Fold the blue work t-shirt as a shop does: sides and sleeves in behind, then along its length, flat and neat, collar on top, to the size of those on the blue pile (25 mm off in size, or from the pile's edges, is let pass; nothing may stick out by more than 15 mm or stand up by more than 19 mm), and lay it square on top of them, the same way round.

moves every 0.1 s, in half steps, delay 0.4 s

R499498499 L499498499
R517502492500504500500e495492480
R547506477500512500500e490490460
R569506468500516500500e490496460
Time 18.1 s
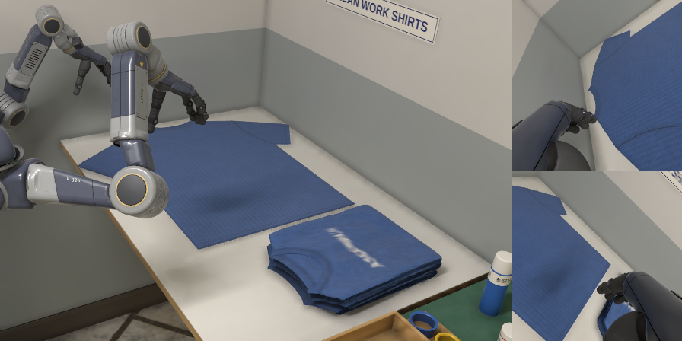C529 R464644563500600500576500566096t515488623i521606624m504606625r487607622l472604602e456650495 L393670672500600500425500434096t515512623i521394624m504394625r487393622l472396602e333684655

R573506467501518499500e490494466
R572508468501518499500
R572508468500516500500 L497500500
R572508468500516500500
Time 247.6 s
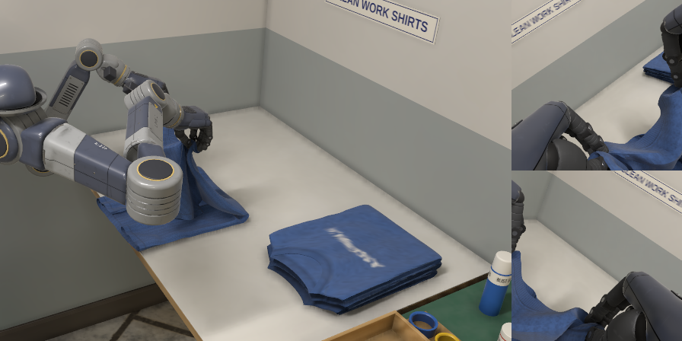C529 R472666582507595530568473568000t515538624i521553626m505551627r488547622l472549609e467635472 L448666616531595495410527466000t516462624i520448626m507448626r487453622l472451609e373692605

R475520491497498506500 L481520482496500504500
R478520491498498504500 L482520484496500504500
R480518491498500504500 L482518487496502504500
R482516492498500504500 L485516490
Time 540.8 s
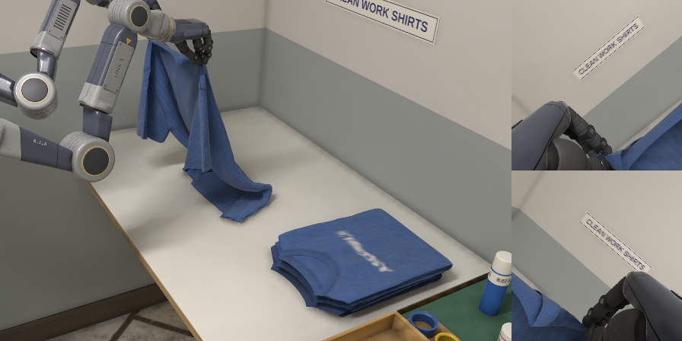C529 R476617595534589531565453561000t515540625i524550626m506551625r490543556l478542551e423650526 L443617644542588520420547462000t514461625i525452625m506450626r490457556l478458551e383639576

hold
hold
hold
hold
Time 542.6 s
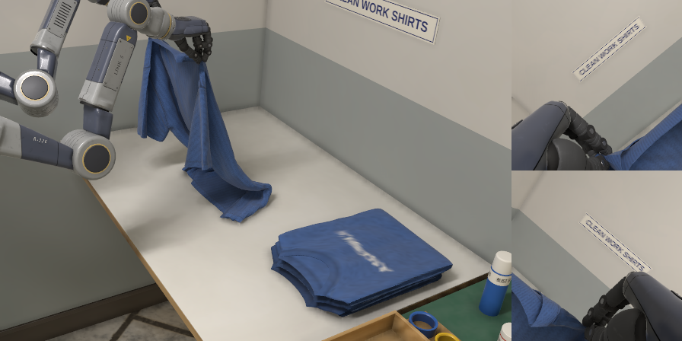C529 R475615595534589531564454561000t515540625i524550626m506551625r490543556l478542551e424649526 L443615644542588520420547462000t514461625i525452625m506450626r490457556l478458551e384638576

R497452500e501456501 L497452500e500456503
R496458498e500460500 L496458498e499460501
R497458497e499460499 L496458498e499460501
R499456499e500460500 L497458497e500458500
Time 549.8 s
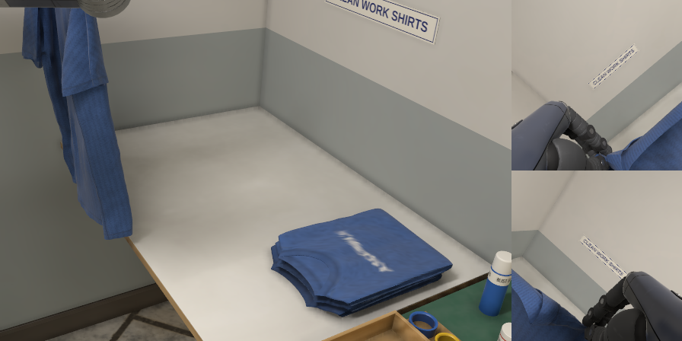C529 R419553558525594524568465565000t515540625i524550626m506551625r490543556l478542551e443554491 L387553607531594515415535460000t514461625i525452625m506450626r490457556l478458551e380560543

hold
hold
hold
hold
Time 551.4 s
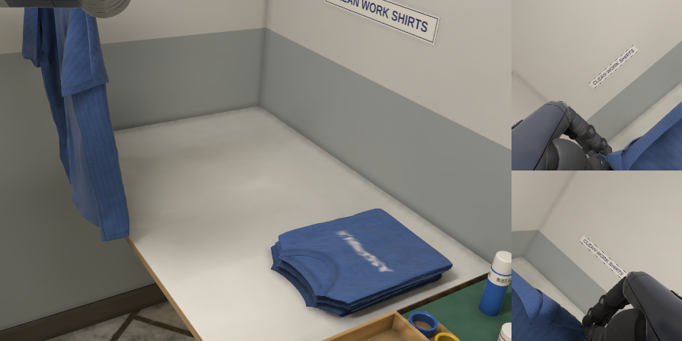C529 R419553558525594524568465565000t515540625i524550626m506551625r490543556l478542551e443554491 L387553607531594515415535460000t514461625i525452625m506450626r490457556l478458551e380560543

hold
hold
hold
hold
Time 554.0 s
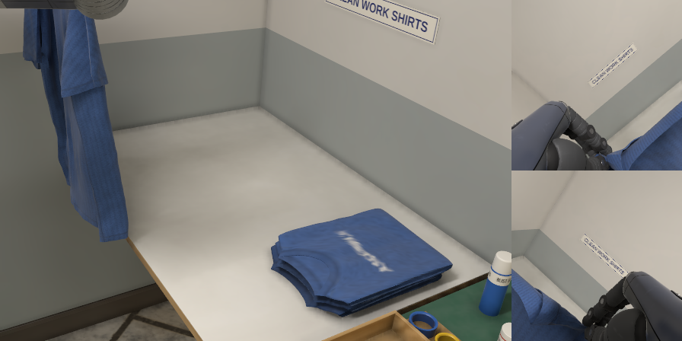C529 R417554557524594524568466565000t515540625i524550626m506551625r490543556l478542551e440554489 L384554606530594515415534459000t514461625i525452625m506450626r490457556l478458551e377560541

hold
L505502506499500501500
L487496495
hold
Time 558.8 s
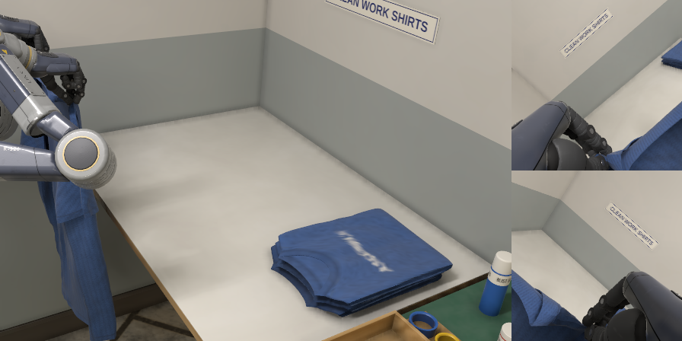C529 R411631553525594524568465565000t515540625i524550626m506551625r490543556l478542551e435629485 L379631602531594515415534459000t514461625i525452625m506450626r490457556l478458551e372636538

hold
hold
hold
hold
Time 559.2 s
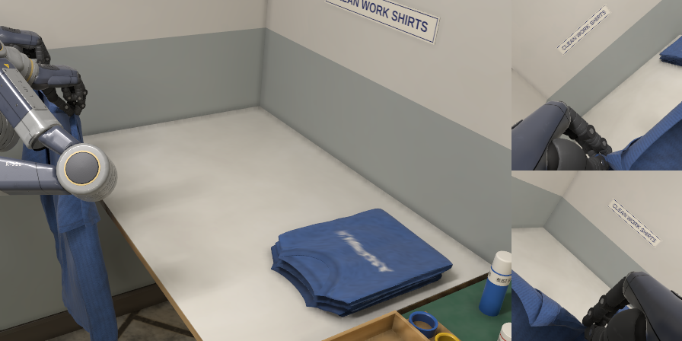C529 R411636553525594524568465565000t515540625i524550626m506551625r490543556l478542551e435636486 L379636602531594515415534459000t514461625i525452625m506450626r490457556l478458551e372643538

hold
hold
hold
hold
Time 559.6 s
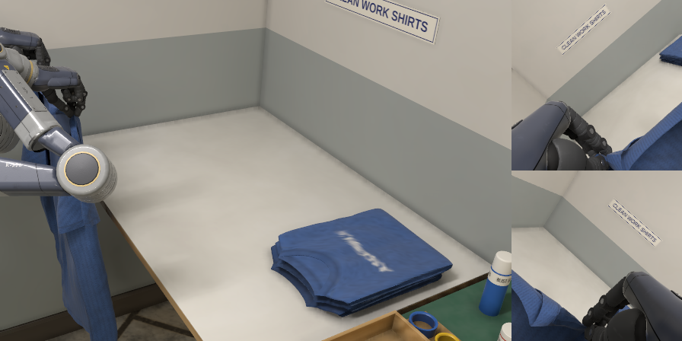C529 R411637553525594524568465565000t515540625i524550626m506551625r490543556l478542551e435637486 L379637602531594515415534459000t514461625i525452625m506450626r490457556l478458551e372644538

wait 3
R501508501 L500508503e496502496
R504516504e504508477 L504518504e491504484
R508522506499498501500e499506473 L508522506499502501500e491500476
R508522506e499506473 L508522506e488494473
R510526507499500501500e500500467 L510526507e484492471
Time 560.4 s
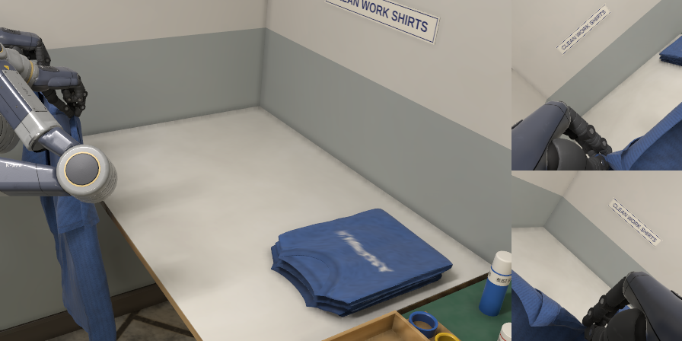C529 R411637553525594524568465565000t515540625i524550626m506551625r490543556l478542551e435637486 L379637602531594515415534459000t514461625i525452625m506450626r490457556l478458551e372644538

R510526507499500501500e498494463 L508528509501502501500e480488470
R510528507e497492462 L508530509500502503500e482490475
R511530509499500501500e497494465 L511530509e485486478
R512530510499498501500e498504474 L512532510500502503500e485486481
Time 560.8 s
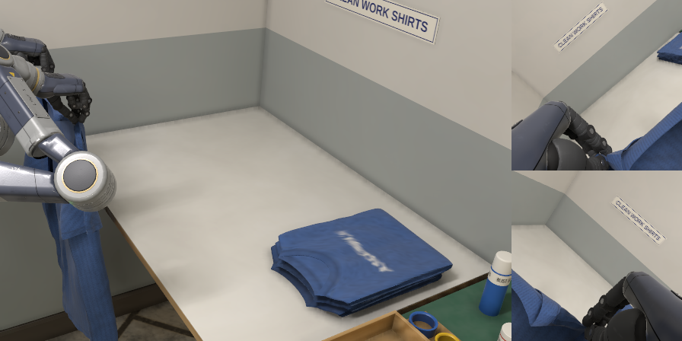C529 R413642555524594524568466566000t515540625i524550626m506551625r490543556l478542551e436639481 L381641603530594514415533460000t514461625i525452625m506450626r490457556l478458551e369643533

R512534510499498501500 L512536510e492500491
R512534510499500501500 L512536510499502501500e501514499
R512536510499500501500 L512536510499502501500e504518504
R514538509499498501500 L514538512500502503500e505518506
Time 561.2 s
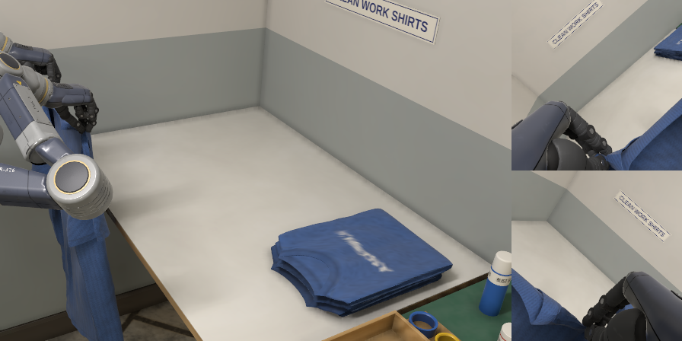C529 R416648556523595522568468566000t515540625i524550626m506551625r490543556l478542551e435637473 L384648605529595513414532461000t514461625i525452625m506450626r490457556l478458551e366641527

R514538509499498501500 L514540512500502503500
R514538512499500501500 L514540512500502503500
R514540512497500503500 L515540510499502501500
R514542512e497540497 L515542513499502501500
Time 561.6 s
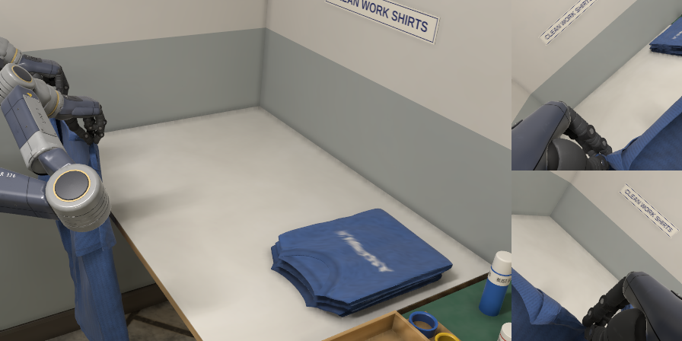C529 R419656559521595521568470567000t515540625i524550626m506551625r490543556l478542551e435641471 L387656607527595511412530462000t514461625i525452625m506450626r490457556l478458551e365642526

R515542510499498501500e493538498 L515544513500504503500
R515544510497498503500 L517544512500502503500e502532511
R515544510497500503500 L515544510498500504500e501538510
R512546510497500503500 L514548512498500504500e501532513
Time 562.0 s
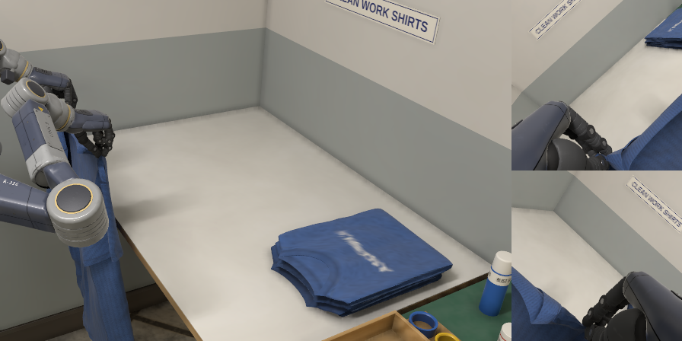C529 R423665561519596520568472568000t515540625i524550626m506551625r490543556l478542551e435648469 L391665610525596510411527463000t514461625i525452625m506450626r490457556l478458551e366647528

R512548510497500503500 L514548512498500504500e500526508
R512548510496500504500 L514550512498500504500e498526507
R512548510496500504500 L515550510498500504500e498524507
R512550510497500503500 L515548510498500504500e500520508
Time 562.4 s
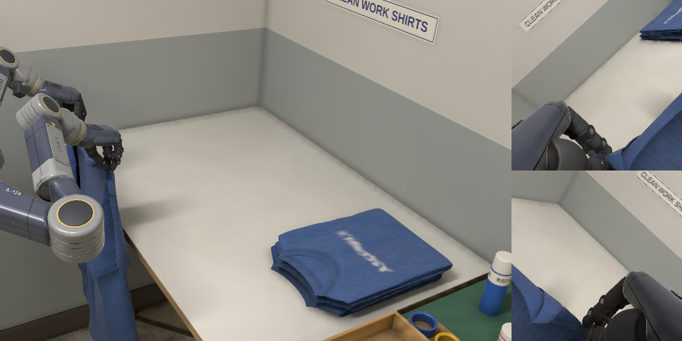C529 R427675563517597518568475569000t515540625i524550626m506551625r490543556l478542551e434655468 L395676612523597509410524465000t514461625i525452625m506450626r490457556l478458551e367653530

R512548510497500503500 L514548512498500504500
R512546510496500504500 L515546513498500504500
R514544512496500504500 L517544512498500504500t506459477
R517540512497500503500 L518540513498500507500
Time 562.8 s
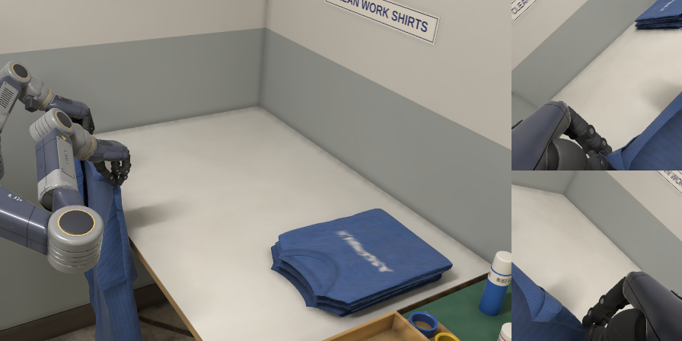C529 R430686565514598515569480570000t515540625i524550626m506551625r490543556l478542551e432660468 L398687615519598507409521464000t514461625i525452625m506450626r490457556l478458551e366659531

R518538513497500503500 L519536515
R519536515496500504500e500504511 L524534516498500504500e508506517
R524532516496500504500 L528532518497500506500
R528530518496500504500 L529530522498500507500
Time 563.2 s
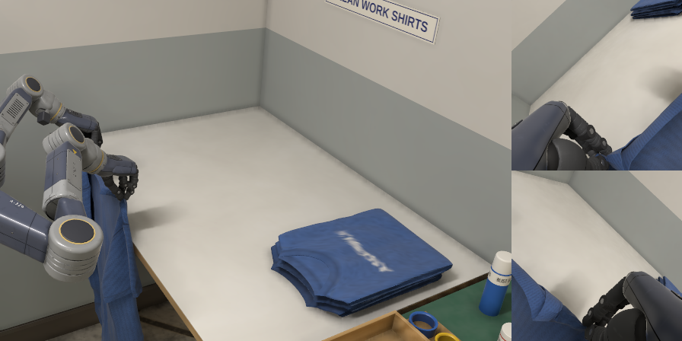C529 R433697568511599512569484571000t515540625i524550626m506551625r490543556l478542551e431665468 L402697617516599506408517464000t514461625i525452625m506450626r490457556l478458551e366664533

R530530521496500504500 L530530521498500507500
R532526522496500504500 L532526522497500506500
R532522522496500504500 L533522524498500504500
R532518522496500504500 L533518524500500506500e515494533
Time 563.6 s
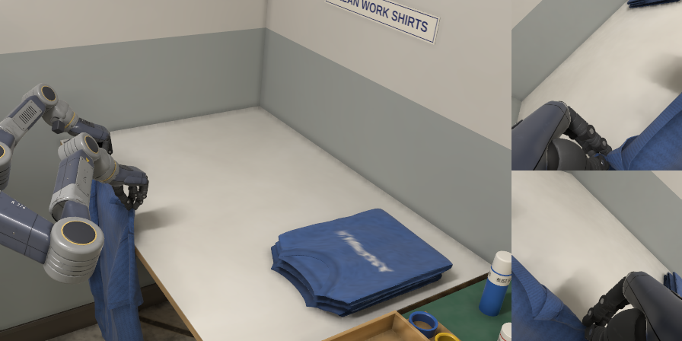C529 R438705571508599509569488571000t515540625i524550626m506551625r490543556l478542551e431667471 L408705621511599504407512464000t514461625i525452625m506450626r490457556l478458551e368665538

R532514522496500504500 L533512524500500506500
R532508522e505488528 L532508522
R530504521499502501500 L530506521499500501500
R528502518 L529504519
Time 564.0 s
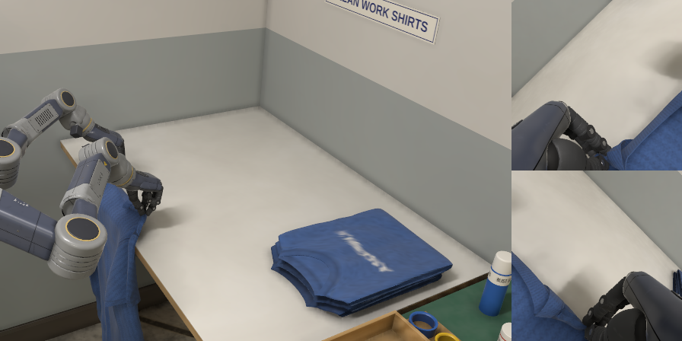C529 R445711576504600505570494571000t515540625i524550626m506551625r490543556l478542551e431668475 L415712626506600502407506464000t514461625i525452625m506450626r490457556l478458551e370667544

R526504519499500501500 L529502519501498501500
R528504518 L528502518
R525502518 L525502518500500500500
R525500515499500499500 L525500518
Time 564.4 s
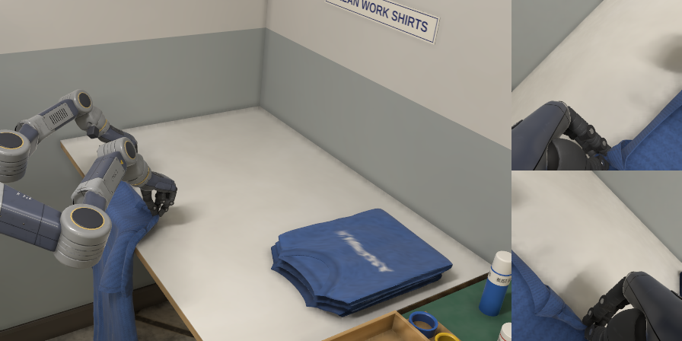C529 R453714580502600502570497571000t515541625i524550626m506551625r490543556l478542551e432666481 L422714631502600501407502464000t514461625i525452625m506450626r490457556l478458551e373665551

R524498516 L524500516500500500500
R522498515499500501500 L521500516
R518498513 L518498513500500500500
R510498507 L510498507e505490517
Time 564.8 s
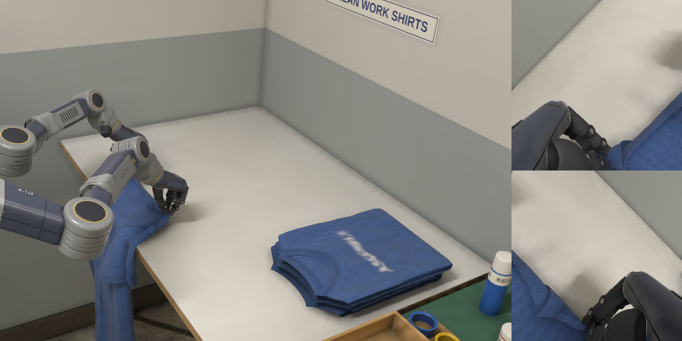C529 R459715584501600501570499571000t515541625i524550626m506551625r490543556l478542551e432666486 L429715635501600500407501463000t514461625i525452625m506450626r490457556l478458551e374665557

hold
hold
hold
hold
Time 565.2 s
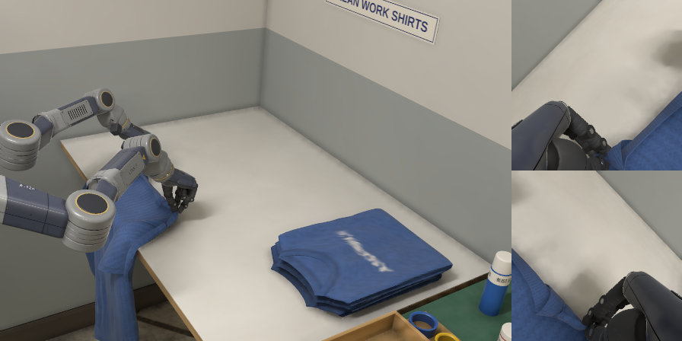C529 R464715588500600500570500571000t515541625i524550626m506551625r490543556l478542551e432665491 L434715638501600500407501463000t514461625i525452625m506450626r490457556l478458551e375664562

hold
R500500500 L500500500
R501500499 L501500501
hold
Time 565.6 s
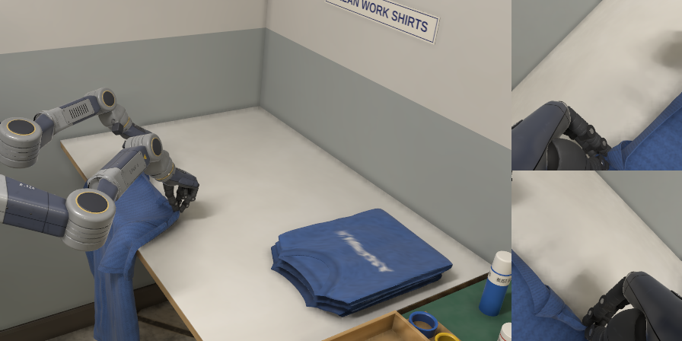C529 R464715588500600500570500571000t515541625i524550626m506551625r490543556l478542551e432665491 L434715639501600500407501464000t514461625i525452625m506450626r490457556l478458551e375663562

hold
L499498499
hold
hold
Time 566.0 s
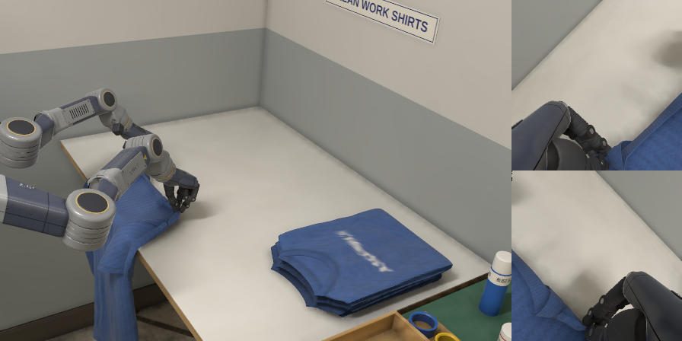C529 R464715588500600500570500571000t515541625i524550626m506551625r490543556l478542551e432665491 L435715639501600500407501463000t514461625i525452625m506450626r490457556l478458551e375663563

hold
hold
hold
hold
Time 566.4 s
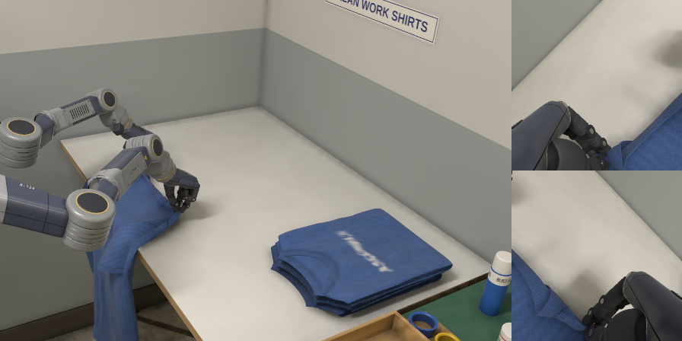C529 R464715588500600500570500571000t515541625i524550626m506551625r490543556l478542551e432665491 L435715639501600500407501463000t514461625i525452625m506450626r490457556l478458551e375663563

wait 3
B504500500
B512500500
B521500500
B529500501
B536501501
B542501501
B547500501
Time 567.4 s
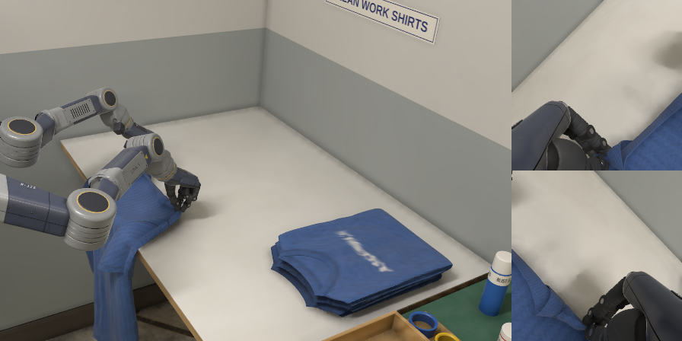C529 R466715589500600500570500571000t515541625i524550626m506551625r490543556l478542551e433665492 L436715639501600500407501463000t514461625i525452625m506450626r490457556l478458551e377663564

B550500501
B552501501
B551501501
B549500501
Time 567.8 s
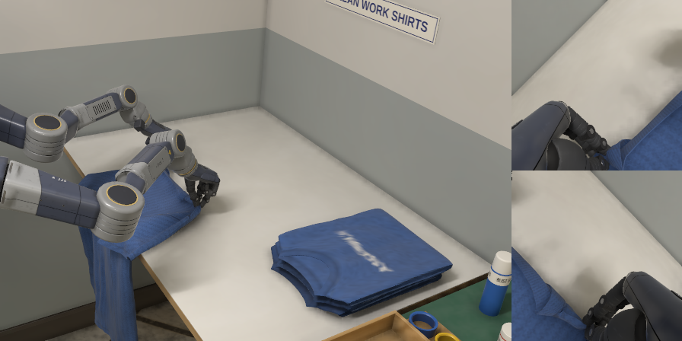C529 R479716598500600500570500571000t515541625i524550626m506551625r490543556l478542551e446665501 L449716649501600500407501463000t514461625i525452625m506450626r490457556l478458551e390663573

B546500501
B541501501
R499498499 B535501501
L496498501500500500500 B527500501
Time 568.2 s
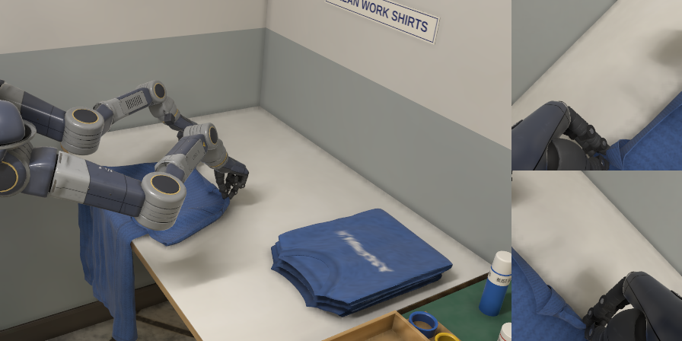C529 R497716611500600500570500572000t515541625i524550626m506551625r490543556l478542551e465665514 L467716661501600500407501463000t514461625i525452625m506450626r490457556l478458551e408663585

B519500500
B510500500
hold
hold
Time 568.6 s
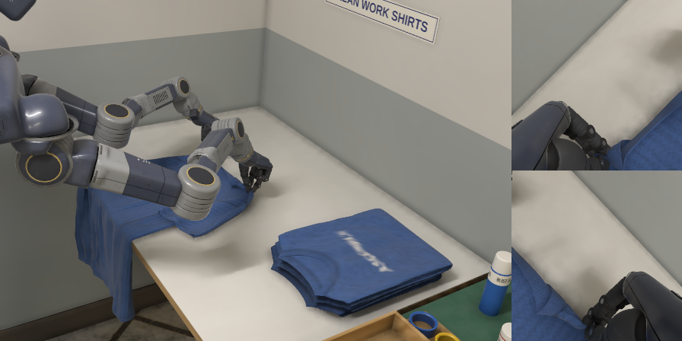C529 R512716621500600500570500572000t515541625i524550626m506551625r490543556l478542551e480665524 L482716672501600500407501463000t514461625i525452625m506450626r490457556l478458551e423663595

hold
hold
hold
hold
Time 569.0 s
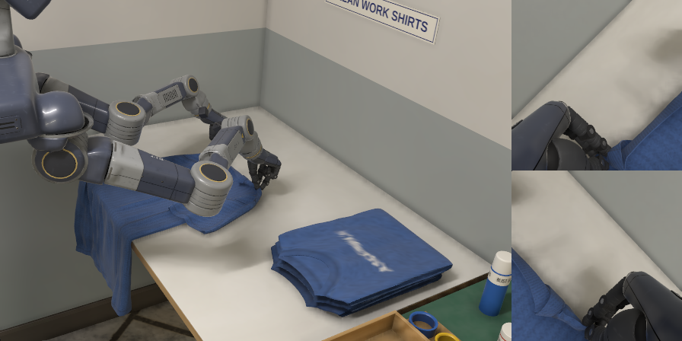C529 R517716625500600500569500572000t515541625i524550626m506551625r490543556l478542551e484665527 L486716675500600500407500463000t514461625i525452625m506450626r490457556l478458551e427663598

hold
hold
hold
L499498499
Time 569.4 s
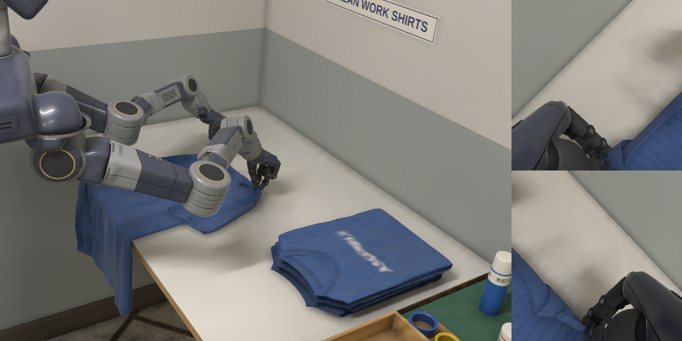C529 R516716624500600500570500572000t515541625i524550626m506551625r490543556l478542551e484665527 L486716675501600500407500463000t514461625i525452625m506450626r490457556l478458551e427663599

hold
hold
hold
hold
hold
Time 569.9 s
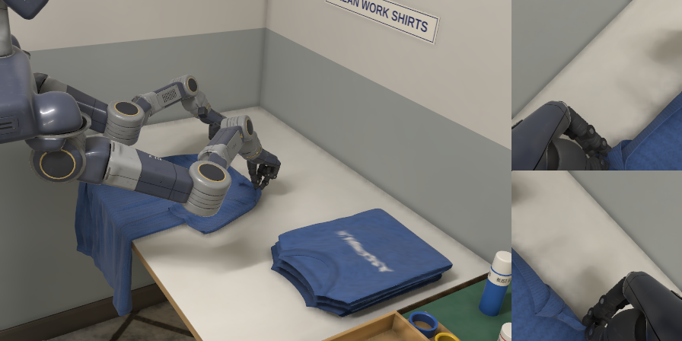C529 R516716624500600500569500572000t515541625i524550626m506551625r490543556l478542551e484665527 L486715675501600500407500463000t514461625i525452625m506450626r490457556l478458551e427663598

hold
B505500500
B515500500
B526499499
B535499499
B542499499
B546499499
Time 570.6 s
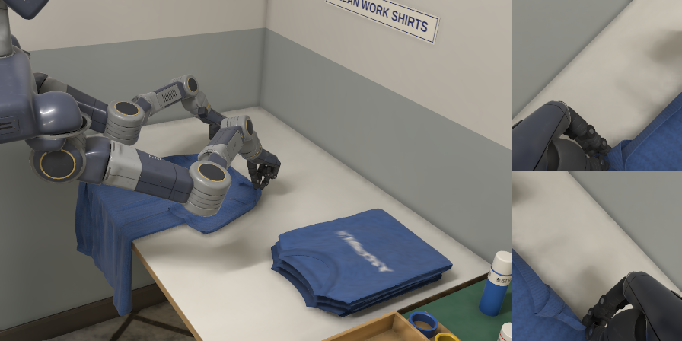C529 R517715625500600500569500572000t515541625i524550626m506551625r490543556l478542551e485665528 L486715675501600500407501463000t514461625i525452625m506450626r490457556l478458551e428663599

B548499499
B546499499
B541499499
B534500499
